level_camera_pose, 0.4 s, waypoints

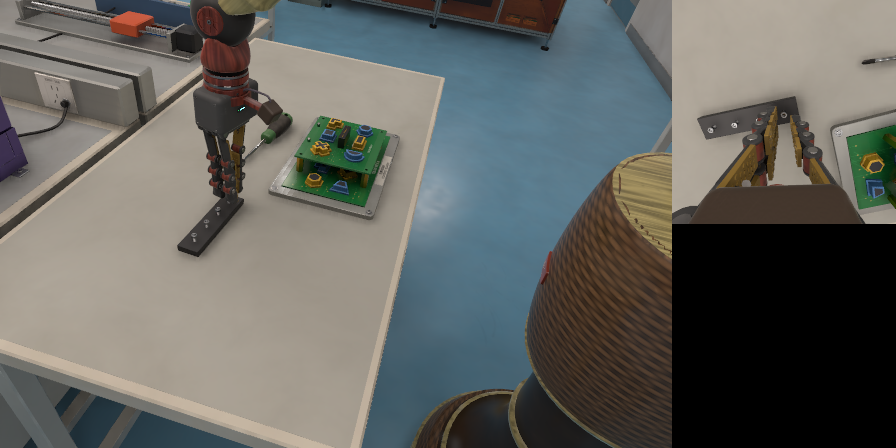R -126 480 638, 0 100 0, 49 0 87, 17. Camera 531, 7 65 76, 99 -11 0
R469620409500600500549500587017

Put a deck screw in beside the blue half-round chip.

R469623409500600500549500587017
